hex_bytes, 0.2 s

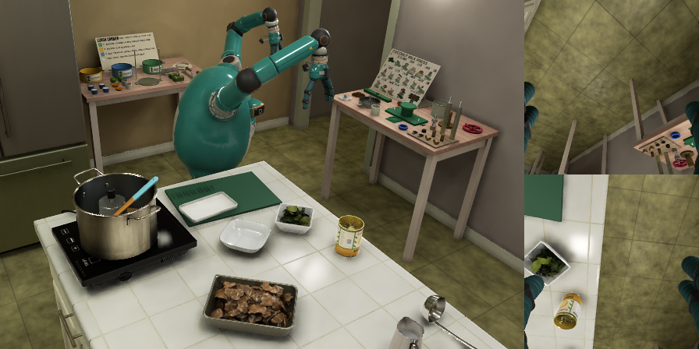R 253 726 1848, 6 99 -9, 73 1 68, 121, tips 0 -70 146, 12 69 147, -12 69 147. L 137 809 2590, 29 95 -10, 32 0 95, 126, tips 0 75 145, 12 -74 146, -12 -74 146. Base. Camera 1115, 3 50 87, 100 -6 0

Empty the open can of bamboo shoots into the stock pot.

70776D93C8576EA86426080080680B80080780680080E804800800800800800800000800800800800800800800800800800800800
